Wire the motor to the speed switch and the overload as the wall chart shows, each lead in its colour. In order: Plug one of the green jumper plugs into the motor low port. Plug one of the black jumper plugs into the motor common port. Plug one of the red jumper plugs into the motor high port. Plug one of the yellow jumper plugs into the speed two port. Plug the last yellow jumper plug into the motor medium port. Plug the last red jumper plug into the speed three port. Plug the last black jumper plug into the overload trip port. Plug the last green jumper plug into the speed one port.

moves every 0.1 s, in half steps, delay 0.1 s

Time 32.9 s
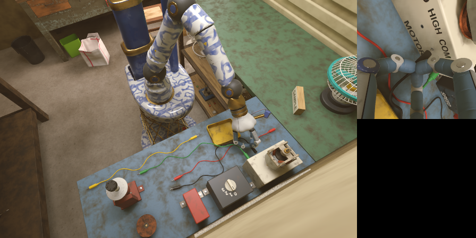C559 R561683323535573442444466424000t500491633i505503631m492505633e498589412

R512500475t500506496i495498497m508495494
R512500475t500507495i495497496
R513500477t500508495m510496494
R508502488i496498497
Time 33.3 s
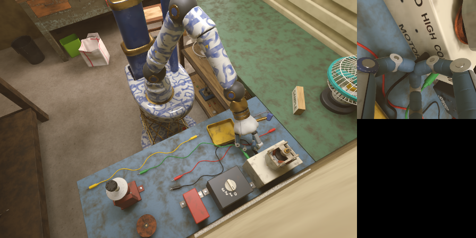C559 R562683320534574442444466424001t500489633i504502630m490503632e499590408

R504502495
R499502502
R497502505
R497502505
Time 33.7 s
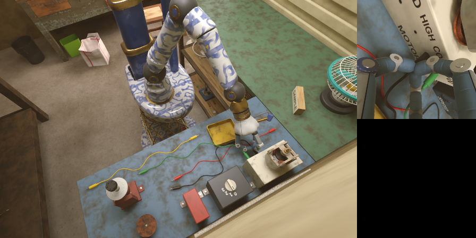C559 R562683320535573442444466424001t500490634i504502630m491504633e499590409

R497500505
hold
hold
hold
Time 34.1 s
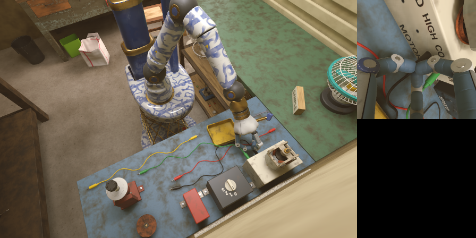C559 R562683321535573442444466424000t500491633i505503631m492505634e499590410

Rt500505496i496497497m507495494
Rt500500497i501500499m502498496
Rt500495499i507504501m496502498
Rt500493500i509505502m494503500
Rm493503501
hold
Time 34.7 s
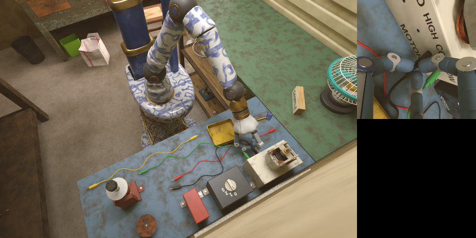C559 R562683321535573442444466424012t500485633i512507632m489507632e499590410

Rt500499500
Rm498501500
R499496506
R497486516502496501500
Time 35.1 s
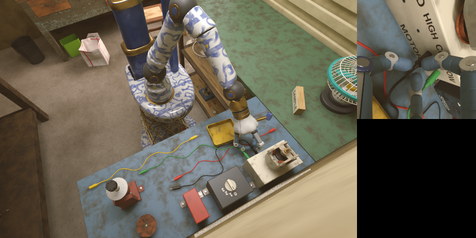C559 R562683321535573442444466424017t500484633i514508633m485508632e499590410

R501484522507490503500
R505486522515480509500m501500500
R509490518519474516500t500495500i504502500m497502500
R512488517519472516500
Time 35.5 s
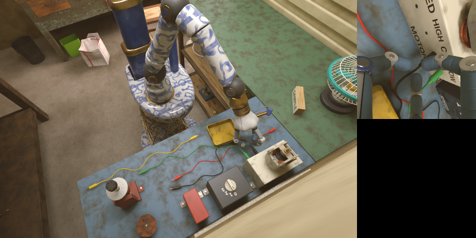C559 R563680326536580453456470415019t500483633i515508633m485509632e490587404

R516492518519470516500
R517494517517468515500t500499500
R517496515515466516500
R519496516513466515500
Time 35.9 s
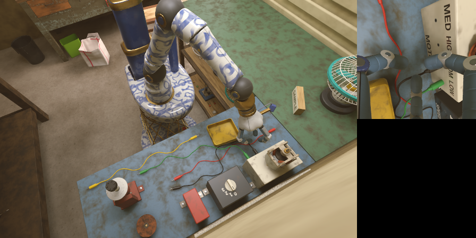C559 R566679330535588469476476406026t500479633i518510633m482510633e489587398

R519498516511466514500
R519498516508464510500
R518500517506462507500
R518500517501462503500
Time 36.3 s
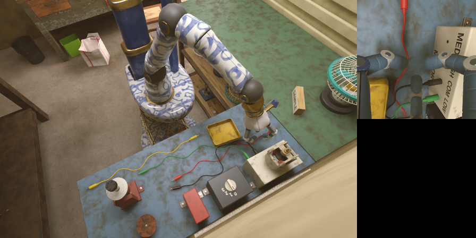C559 R570679334533593484503482402026t500479633i518510633m482511633e491589393

R521500516500462500500
R521500516498462495500
R519502516498464490500
R517502515500466487500
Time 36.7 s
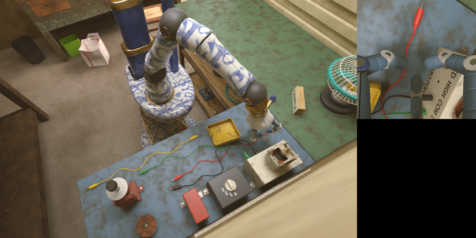C559 R574679338538592493530481407026t500479633i518510633m482511633e492591389

R520502514499466484500
R518502513499466482500
R516504514500468480500
R515506511502472481500
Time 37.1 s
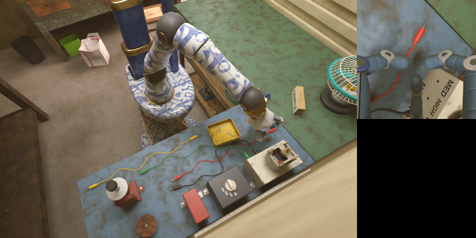C559 R579679341549587503549476417026t500479633i518510633m482511633e489591385

R515510509502478486500
R516514508502486492500
R513512506502492496500
hold
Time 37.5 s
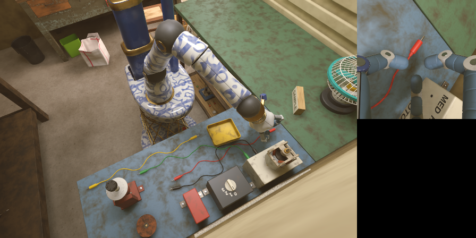C559 R582681343555583511558472424026t500479633i518510633m482511633e488593380

hold
hold
R510508502
R521520503
R524532505
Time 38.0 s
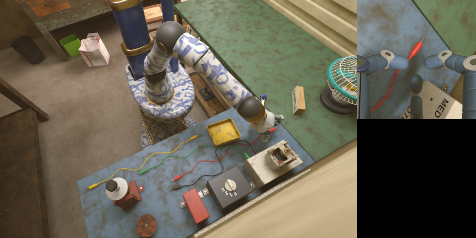C559 R583682344555583512559472424026t500479633i518510633m482511633e489594379

R522538504
R516536503
R510532502
R504520502500498500500
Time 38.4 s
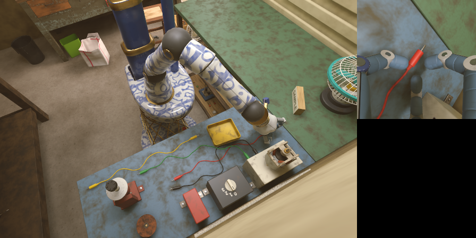C559 R588690345555583512559472424026t500479633i518510633m482511633e494599375

R500512500
hold
hold
hold
Rt500505500i495498499m504497500
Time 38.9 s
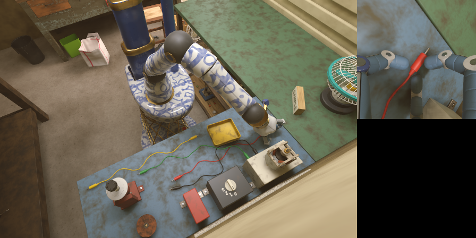C559 R588692345555583513559473424025t500480632i518510633m482511632e495599374

R501504498
Rt500505500i495498500m504497500
Rt500504500i496498500m504497500
Ri496497500m504497500
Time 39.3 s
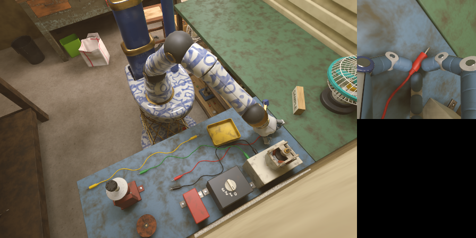C559 R588692345555583513560472425015t500485632i513508632m486508632e495599374

Rt500503500i496497500m504497500
Rt500504500i496497500m504497500
Rt500500499i499500500m501499499
Rt500502497i497499497m504498496
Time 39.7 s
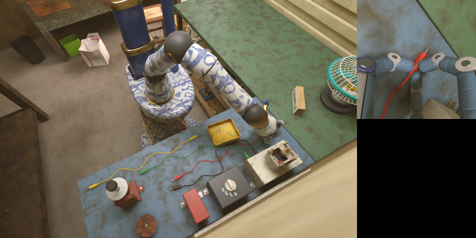C559 R588692345555583513559472425009t500487633i510506633m489507634e495599374

R500504500i496498497m505497495
R502500501t500503498m504497497
R504494502i498499500
R506486501t500503499m503497498
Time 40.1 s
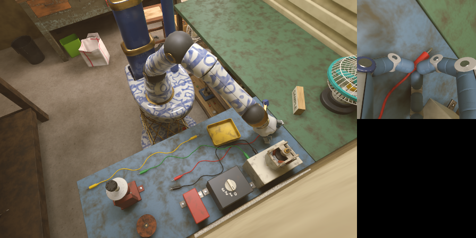C559 R589692345555583513559472425006t500488631i508504630m491506632e495599374

R508474502
R508466502t500503499m503497498
R505460503i497498499m503498498
R504468502i498499499
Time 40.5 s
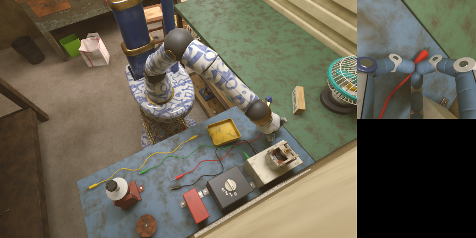C559 R590687345555583513559472425004t500489631i507504630m492505631e495598376

R502484501i498499499m504497498
Ri499500500m503498499
Rt500501500i500500501m502498499
Rt500502499i499499500m503498498
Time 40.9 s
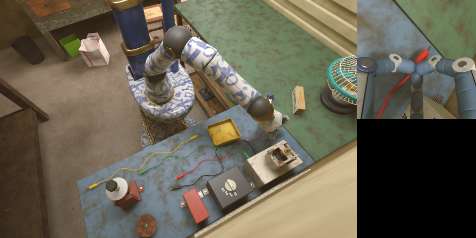C559 R591684345555583513559472425002t500489631i506504630m492505632e494597377

R500498500500504500500t500503499i498499499m504497497
R498494499498510504500t500502500i499500500m502498499
R492488498498516508500t500502499i498499499m503497498
R488484497498524514500t500503499m504497497
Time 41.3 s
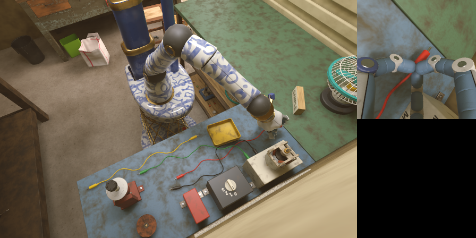C559 R590683345554584510556473422002t500490632i506503631m492506632e494597379

R485482493498530519500t500502499i499499500m503497498
R483482494500534520500i498499499m504497497
R479486493501534518500t500503498i497499499
R479488493500534515500t500504498i497498498m505496496
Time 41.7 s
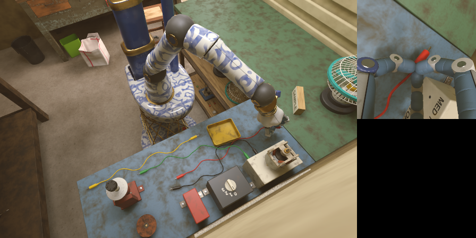C559 R587680344544590499541478411002t500490632i506503631m492506633e496594386

R480490491500536513500
R478490490502538510500i497498498
R476494491502538505500
R474496490501536503500
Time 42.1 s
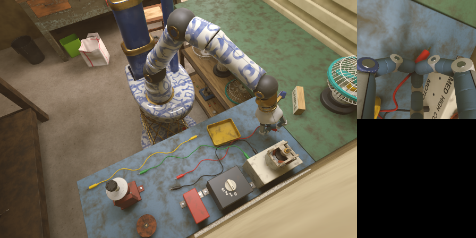C559 R582678341535593489518482403001t500490632i506503631m492506633e497592392

R475498488500536500500
R476500489498536495500
R476504489494536493500
R476504489492536490500
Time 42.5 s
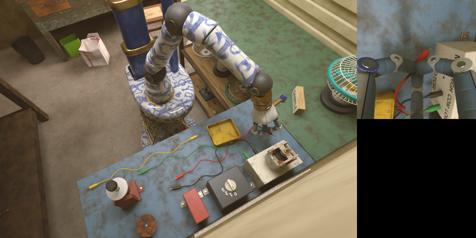C559 R576678339532592480492481402001t500490632i506503631m492506633e496590396

R478506490490534489500i496498498m506495496
R481506489486532487500t500505497i496498497m507495495
R483508490484532486500i495497496m507495494
R485510491483532485500t500506496
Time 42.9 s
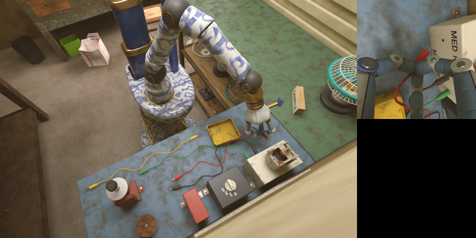C559 R572679336533587464467475409001t500490633i505503631m492506633e493588402

R485512489483530485500
R487514490480528486500
R492514490479528488500
R496512489478526490500
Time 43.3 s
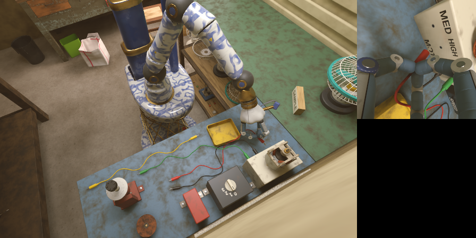C559 R569682333532578446446469422001t500490632i505503631m492506633e496588410

R499508488482522492500
R500504491487516494500
R501504494t500505497i496498498m506495495
R502502496498504499500t500504498i497499499m505496496
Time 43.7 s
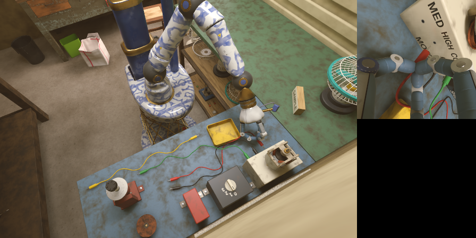C559 R569683330528570434434464434001t500490632i505503631m492506633e507595424

R499500497498502499500
hold
Rm506495496
R500500500
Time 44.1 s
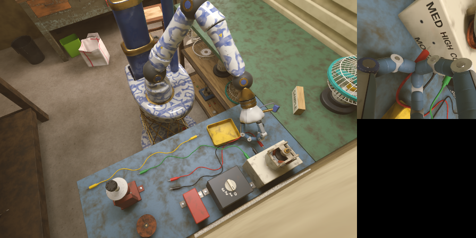C559 R569683330528569433433464435001t500490633i505503631m492506633e508595425

R501498498
R503496497
R505494494
R505496489t500505497i496498498m506495495
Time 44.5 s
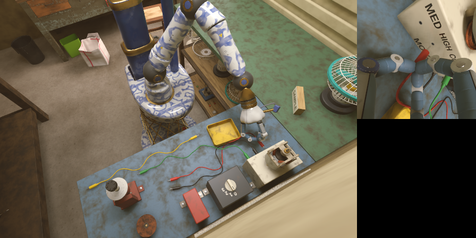C559 R569682329528569433433464435001t500490633i505503631m493506634e508595424

R506500487
R506502487
R505502485
R507500479
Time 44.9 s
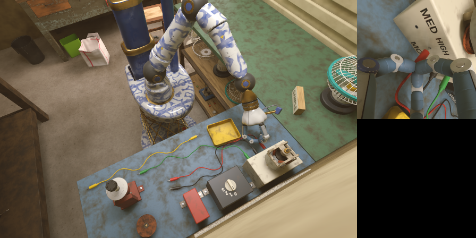C559 R570683327528569433433464435001t500490633i505502631m492505634e509596422

R511500476t500506496i495498497m508495494
R511500476i495497496m509495493
R508500477t500507496m510494493
R507502481
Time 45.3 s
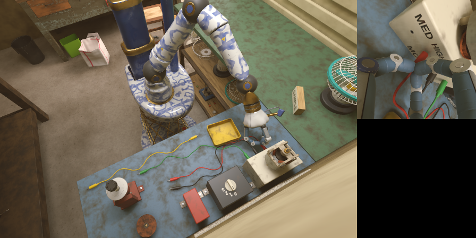C559 R572682325528569433433464435001t500489633i504502630m490505634e510596420

R504502491m510495494
R501502498m510494493
R497502503
R495502506
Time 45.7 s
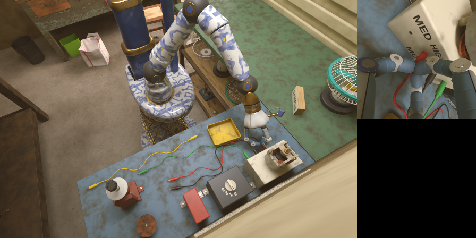C559 R571682325528569433433464435001t500490633i504502631m491506634e510596420

R495502506
Rm509494493
hold
Ri494497496
hold
Rt500505496i495498497m507495494
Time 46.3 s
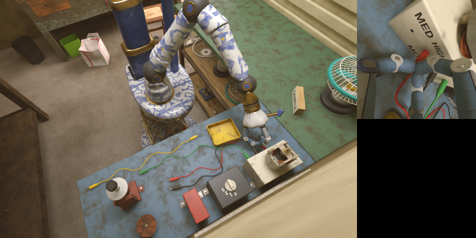C559 R571683325528569433433464435001t500491633i505503631m492506634e510596421

Rt500500497i501501499m502498496
Rt500495499i507504501m495501498
Rt500493500i509505502m493502499
Rm492503501
hold
Rm498501500
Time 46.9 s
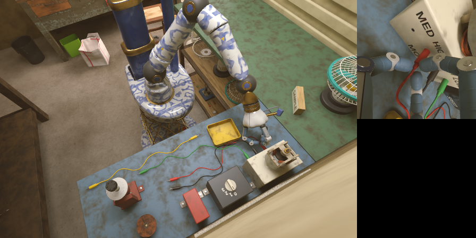C559 R571683326528569433433464435014t500484633i513507633m487507632e510596421

hold
R493494506502502501500
R483486514505508503500m500500501
R460476524511514505500
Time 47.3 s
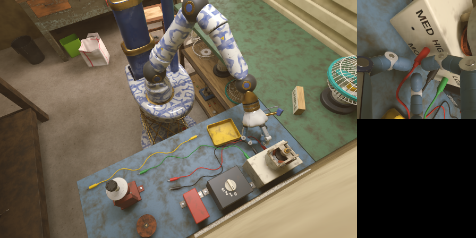C559 R570682326527570434433464435017t500483633i514508633m485508632e509596421

R431470530517520506500
R407466530522524506500t500496500i504503500m497502500
R397470527522524506500
R395474522520524505500
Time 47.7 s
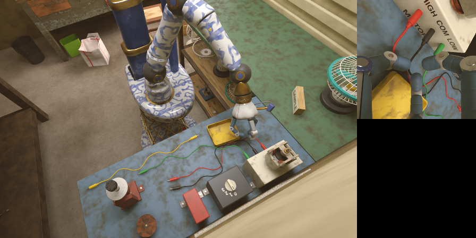C559 R552676333514579441424470442023t500480633i517510633m483510633e492587420

R391476516520524505500m498501500
R391478511518522504500
R388482508518522504500
R388486503516524503500
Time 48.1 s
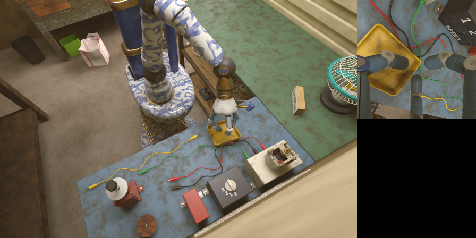C559 R532672336505586449417475450026t500479633i518511633m482510633e474582413

R386486498514524502500
R387486496513524501500
R386488494511524501500
R388492490511522501500e404528493
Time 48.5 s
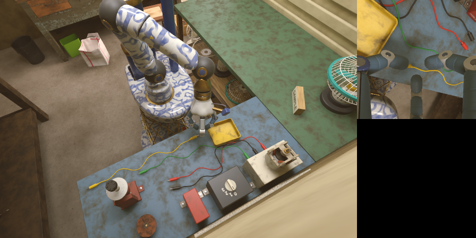C559 R509669336498591458410479461026t500479633i518511633m482511633e445584398

R388494485509522500500e411532501
R388496481508524502500e424530511
R390496480506524501500e436526519
R390498475504524500500e445524523
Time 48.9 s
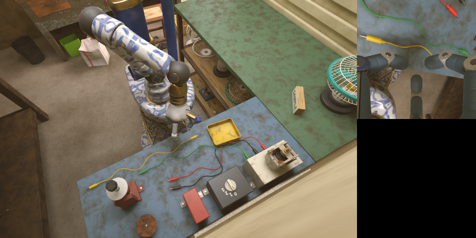C559 R483668333492593465404483476026t500479633i518511633m482511633e423592399

R390500471502524501500e455520525
R393502466501524503500e464518525
R393504464499524502500e472514522
R395506460498524504500e480510519
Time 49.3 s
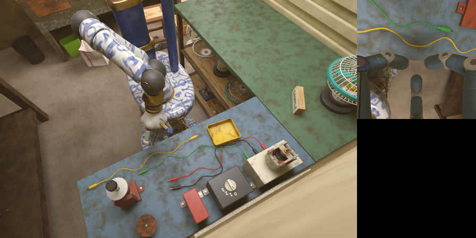C559 R461669326486594468402483492026t500479633i518511633m482511633e414596404

R397508457497524503500e488506512
R399510451496524505500e494504504
R398512448493524506500e497502497
R404514446492524507500e501502487
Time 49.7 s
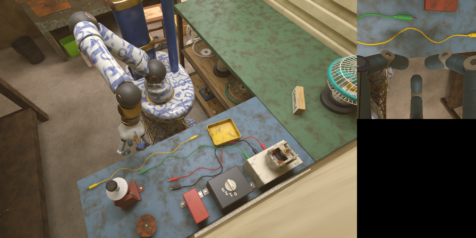C559 R442671318481593469402482507026t500479633i518511633m482511633e412598405

R406518441490524507500e502502477
R411520439490524508500e504504467
R413524435489526510500e502508457
R420526434488526512500e502512448
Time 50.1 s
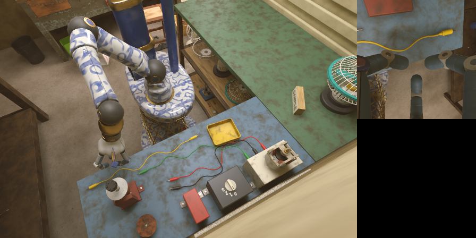C559 R423675306471590468406478525026t500479633i518511633m482511633e411599400

R428530436487526514500e502516444
R447526449488522512500
R469520468492518507500
R485512484496512505500
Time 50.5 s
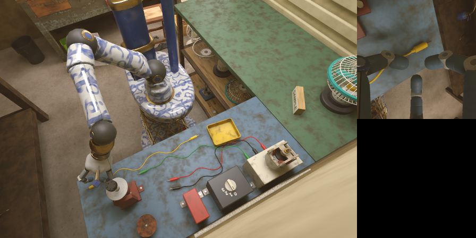C559 R409681294458585469414474543026t500479633i518511633m482511633e412603388

hold
R499500497
hold
hold
R492508494
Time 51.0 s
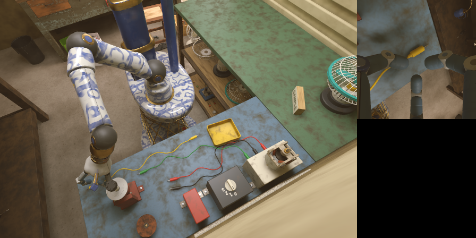C559 R409682293457585469415473545026t500479633i518511633m482511633e412603386

R485520491500502500500
R482532487500504500500
R485538489499506502500
R489536490
